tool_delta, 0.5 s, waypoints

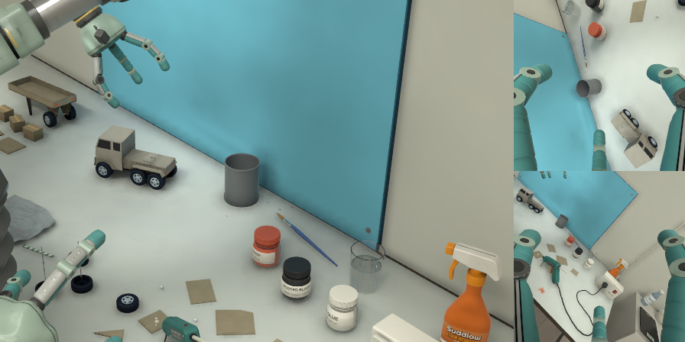R -197 639 815, 42 7 90, 90 -16 -41, 142, tips 0 -82 147, 71 41 147, -71 41 147. L -217 707 1576, 60 78 -16, -60 30 -74, 123, tips 0 69 147, 60 -35 147, -60 -35 147. Camera 1802, 2 50 87, 100 -3 0

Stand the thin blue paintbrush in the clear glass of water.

R500500499500500500500 L577439593492480510464t500487500i481511500m519511500
